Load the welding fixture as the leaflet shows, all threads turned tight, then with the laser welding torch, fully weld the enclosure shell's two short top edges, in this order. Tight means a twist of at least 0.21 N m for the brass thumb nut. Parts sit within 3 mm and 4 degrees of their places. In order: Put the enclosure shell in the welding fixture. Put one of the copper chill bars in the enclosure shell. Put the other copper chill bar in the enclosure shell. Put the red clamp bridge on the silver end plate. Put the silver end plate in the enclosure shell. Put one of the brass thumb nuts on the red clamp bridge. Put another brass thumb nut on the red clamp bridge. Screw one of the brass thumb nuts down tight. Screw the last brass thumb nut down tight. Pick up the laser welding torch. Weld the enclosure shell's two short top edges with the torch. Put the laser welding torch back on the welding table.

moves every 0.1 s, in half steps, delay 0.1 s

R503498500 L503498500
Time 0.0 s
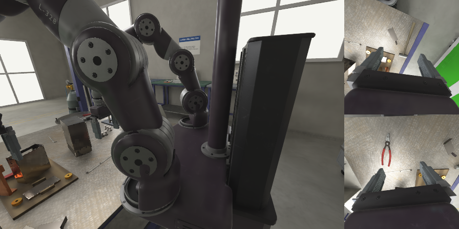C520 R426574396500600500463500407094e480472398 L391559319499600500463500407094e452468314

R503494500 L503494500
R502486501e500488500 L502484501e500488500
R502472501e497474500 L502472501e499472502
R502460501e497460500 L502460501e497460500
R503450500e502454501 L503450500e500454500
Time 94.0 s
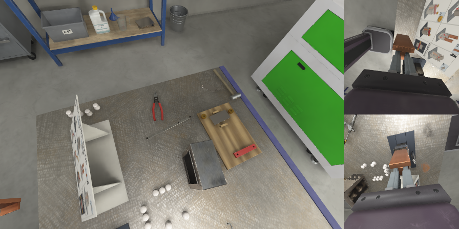C563 R464626175507600503408507462012e423520139 L392611232501600499593500537012e365493208

R502498498
hold
hold
R498492498
hold
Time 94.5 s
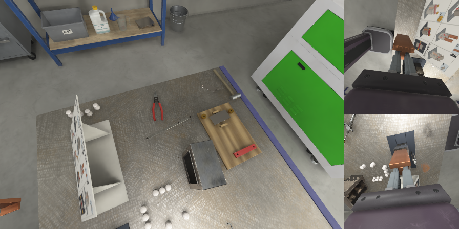C563 R465627175505600503408506462012e424522140 L392611232501600499593500537012e365493208

hold
R498496496500502502500
R500500496498502504500
R504512496498500504500
R504526498498500504500
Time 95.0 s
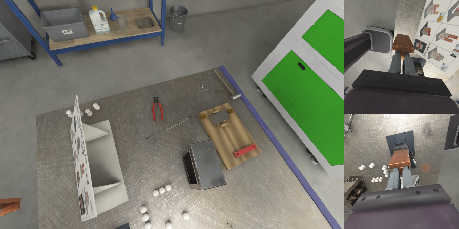C563 R466628176503600502407504463012e425523140 L392611232501600499593500537012e365493208

R504544496498500504500
R504556496498500504500
R502568494
R500570494
R498566494498502498500
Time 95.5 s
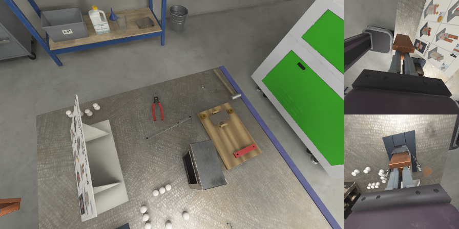C563 R467646175500600501407500463012e429539143 L392611232501600499593500537012e365492208

R500554494
R498540494
R500526494
R500516496
R498508496
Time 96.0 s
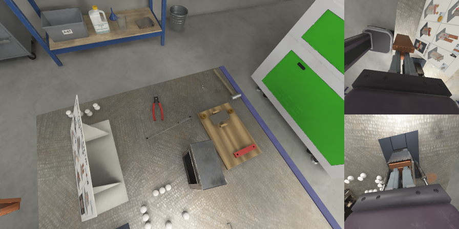C563 R467657175500600500407500463012e431549143 L392611232501600499593500537012e365492208

R498502498
hold
hold
R498498496
hold
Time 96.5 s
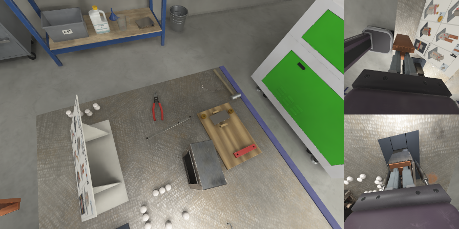C563 R467658175500600500407500463012e431550144 L392611232501600499593500537012e365493208

hold
R498492498
hold
hold
hold
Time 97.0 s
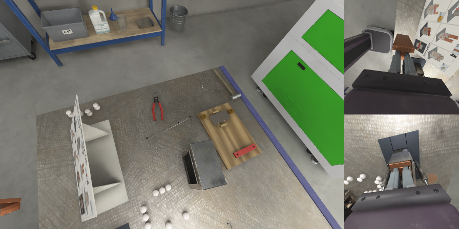C563 R467658175500600500407500464012e431549144 L392611232501600499593500537012e365493208

R498498498500500500510
R500498498500500500507
R498498496
hold
hold
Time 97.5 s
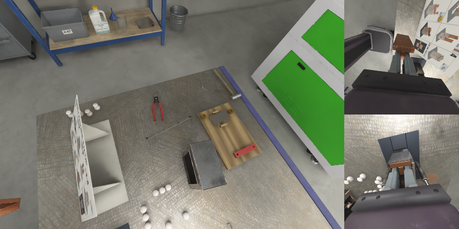C563 R467658175500600500407500463019e431550144 L392611232501600499593500537012e365493208

R498494496
R498488496
R498472496 L507492492
R498454498 L517492485
R496440494 L538494472
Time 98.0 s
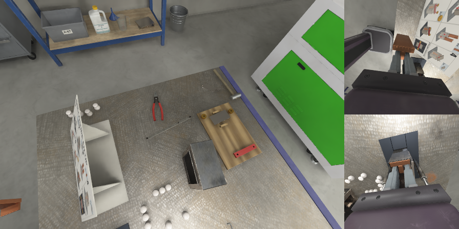C563 R467653175501600500407501464019e430545143 L394611231501600499593500537012e366493208

R495434486 L559494460
R488440467 L578494449
R482456447 L590494442
R473472424 L596494438
R466486406 L598494438
